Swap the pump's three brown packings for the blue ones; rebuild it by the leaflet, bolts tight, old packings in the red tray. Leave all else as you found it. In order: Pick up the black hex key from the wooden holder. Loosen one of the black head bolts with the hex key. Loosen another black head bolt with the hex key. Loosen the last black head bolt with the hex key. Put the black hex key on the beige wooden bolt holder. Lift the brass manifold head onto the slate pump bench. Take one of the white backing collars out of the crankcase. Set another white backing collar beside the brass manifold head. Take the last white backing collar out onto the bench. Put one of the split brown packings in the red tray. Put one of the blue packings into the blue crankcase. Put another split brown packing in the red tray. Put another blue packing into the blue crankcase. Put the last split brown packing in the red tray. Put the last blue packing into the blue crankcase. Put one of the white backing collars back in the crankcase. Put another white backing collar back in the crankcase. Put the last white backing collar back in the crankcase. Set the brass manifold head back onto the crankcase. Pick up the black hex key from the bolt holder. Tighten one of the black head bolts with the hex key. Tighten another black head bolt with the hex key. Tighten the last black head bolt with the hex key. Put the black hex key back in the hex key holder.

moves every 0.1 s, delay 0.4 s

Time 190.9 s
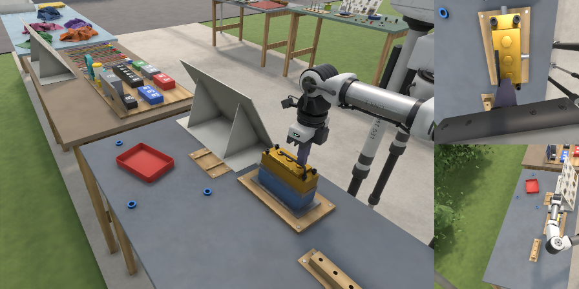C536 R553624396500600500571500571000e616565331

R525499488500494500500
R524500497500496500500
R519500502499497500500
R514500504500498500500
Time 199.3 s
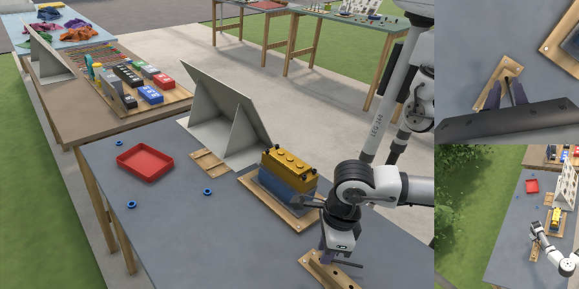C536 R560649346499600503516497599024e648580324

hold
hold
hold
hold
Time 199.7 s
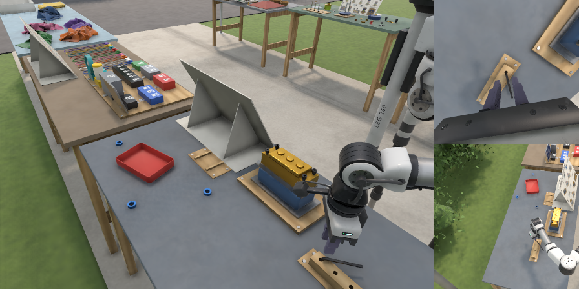C536 R561640346499600503516497599024e648571324

hold
hold
B500498500
B500495500
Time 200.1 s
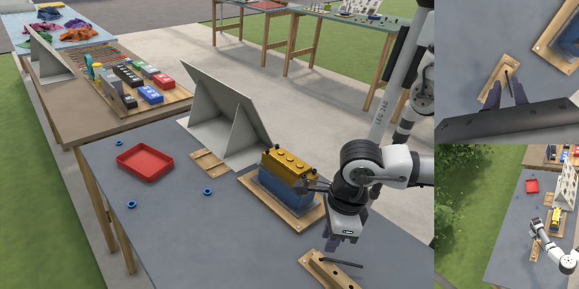C536 R560639346499600503516497599024e648568324

B501490500
B501486500
B502482500
B502478500
B503473500
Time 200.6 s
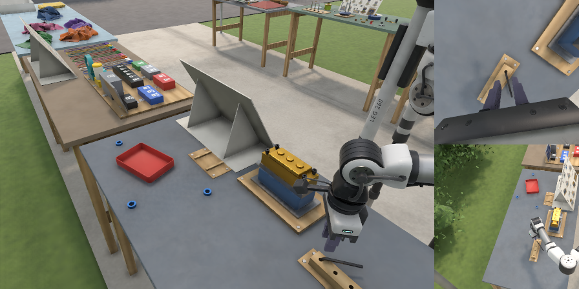C536 R560639346499600503516497599024e648568325

B503469500
B504466500
B504463500
B504460500
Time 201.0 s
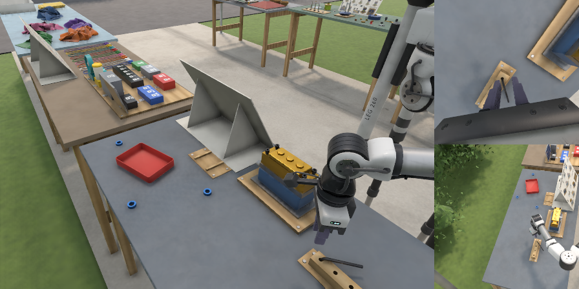C536 R556639351499600503516497599024e643568330

B504458499
B505456499
B505455500
B505453500
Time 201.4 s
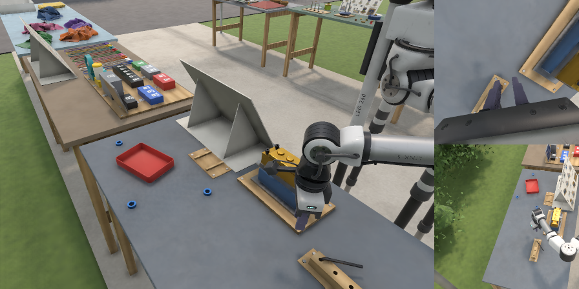C536 R546639361499600503516497599024e634568340

B505453500
B505452499
B505453500
R500500500 B505454500
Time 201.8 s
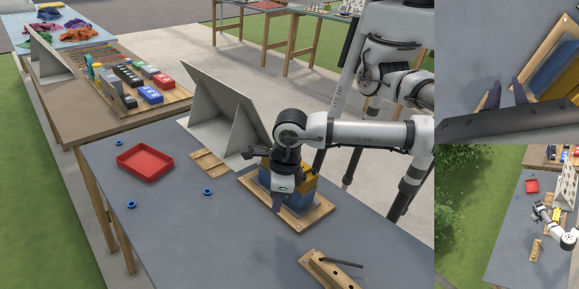C536 R534639375499600503516497599024e622568353

B505455500
B504456500
B504458500
B504461500
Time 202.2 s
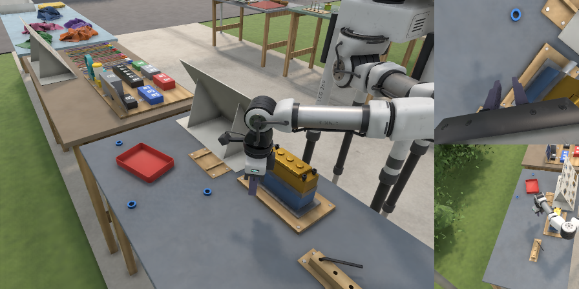C536 R521639389499600503516497599024e609568367

B504464499
B504468499
B503471500
B503475500
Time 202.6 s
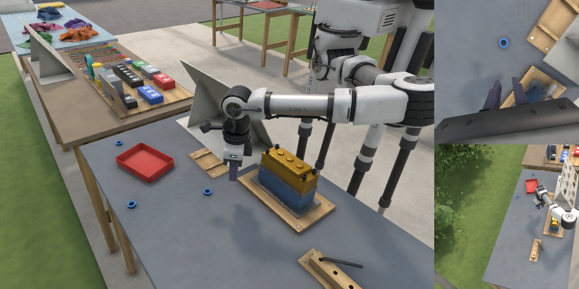C536 R509639403499600503516497599024e597568381

B502479500
B502483500
B501487500
B501492500
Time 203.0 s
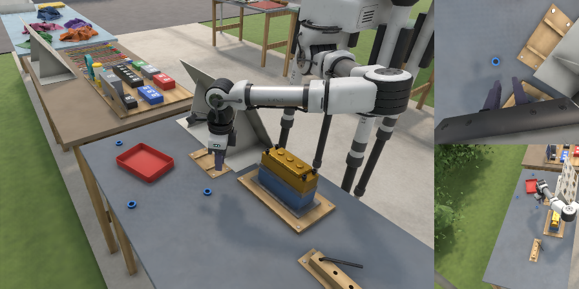C536 R500639413499600503516497599024e588568391

hold
hold
hold
hold
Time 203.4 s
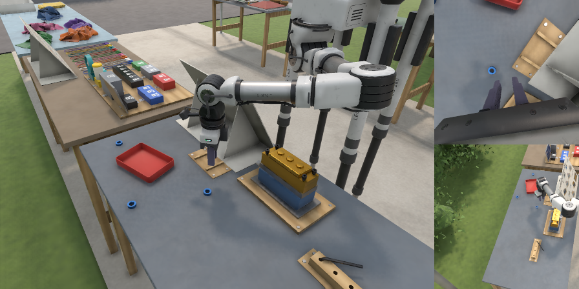C536 R495639418499600503516497599024e583568396

hold
R503494493500503500540
R508488486500507500540
R522480479499513500540
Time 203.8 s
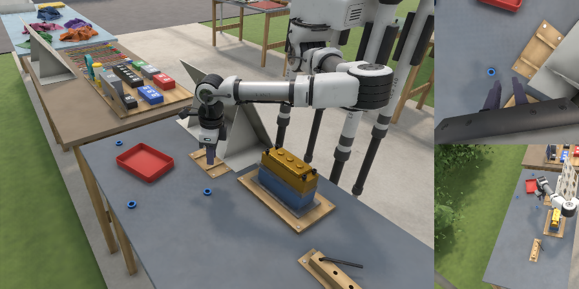C536 R495639419499600503516497599024e582568397

R536476477499518500540
R550473477499521500540
R557474479500523500535
R562476483499524500500
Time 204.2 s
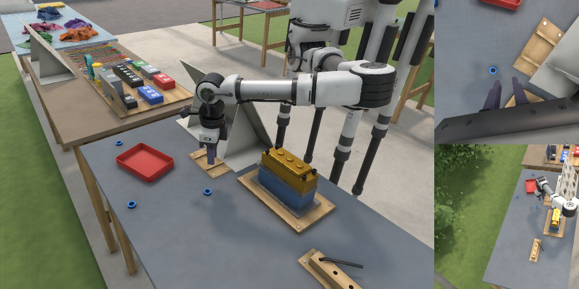C536 R496636416499600503520497598024e584567397

R564479487499524500500
R564482492499523499500
R561487497500522499500
R550494504500518499500
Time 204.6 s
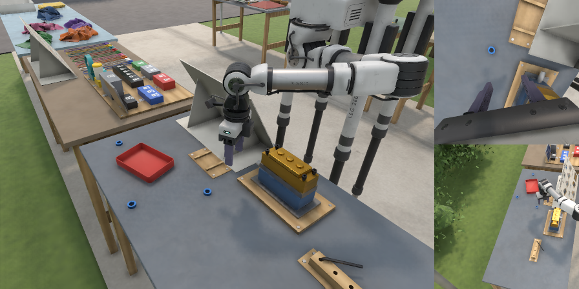C536 R514626407499600502546499589069e604563403

R537502509500514500500
R521509509500509500500
R508512506
R501509503
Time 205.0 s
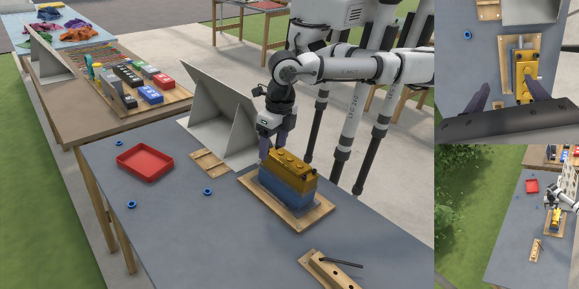C536 R540619404500600500572500569075e629564417

hold
hold
hold
hold
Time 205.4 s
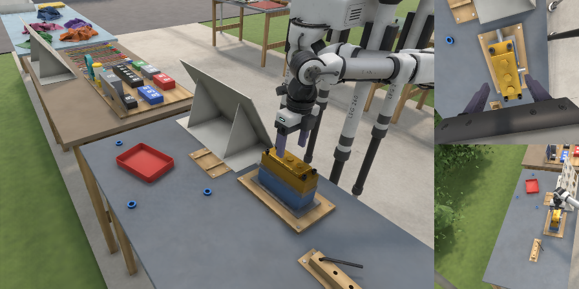C536 R550621407499600500581501558075e638567425

R500506499
R501513499
R501518499
R501519499
R501518499
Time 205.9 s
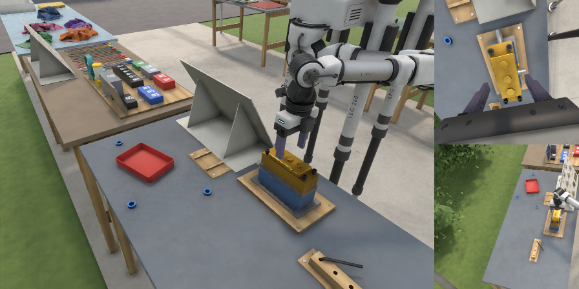C536 R550622407500600500581500558075e638568425

R501515499
R501509500
hold
hold
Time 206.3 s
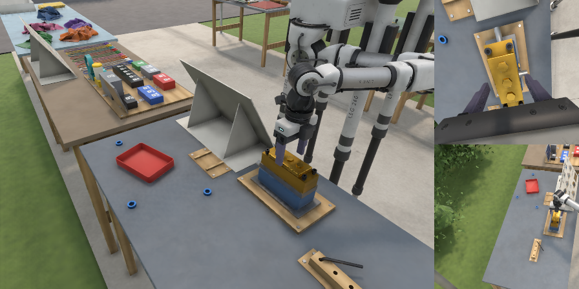C536 R550628407500600500581500558075e639571425

R500500500500500499460
R500500500500500499460
R500500500500500500460
hold
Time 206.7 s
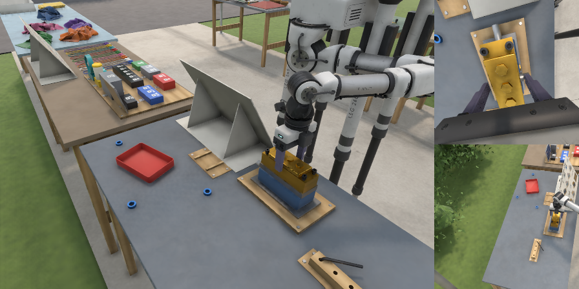C536 R550632407500600500581500558075e639573425

R500500500500500500460
R500500500500500500490
R500500500500500500490
R500500500500500500490
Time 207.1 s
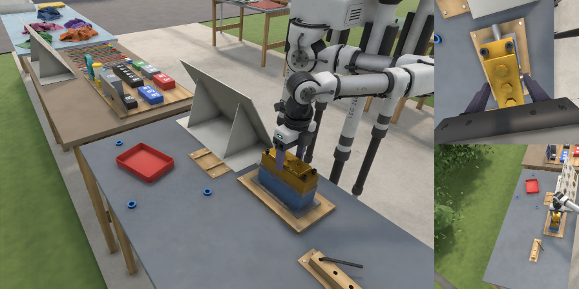C536 R550632407500600500581500558064e639572424

hold
hold
hold
hold
R500498499
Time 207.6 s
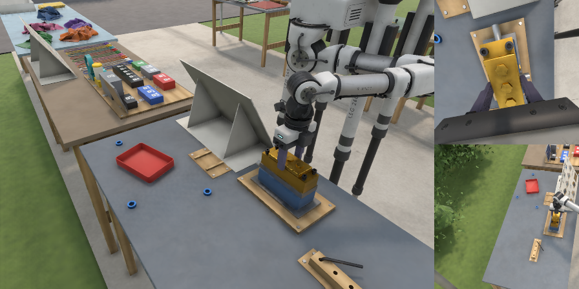C536 R550632407500600500581500558056e639573425

R500495499
R500493499e500500500
R500490500
R500487500
R501486500
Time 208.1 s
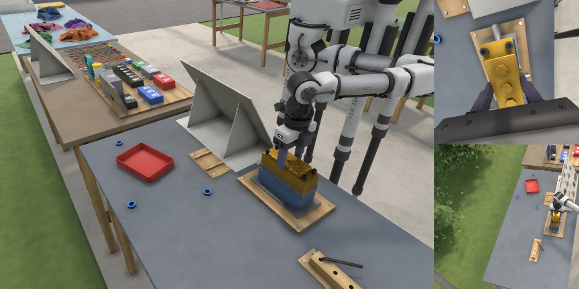C536 R550632407500600500581500558056e639573425

R500487500
R500483500
R500485500
hold
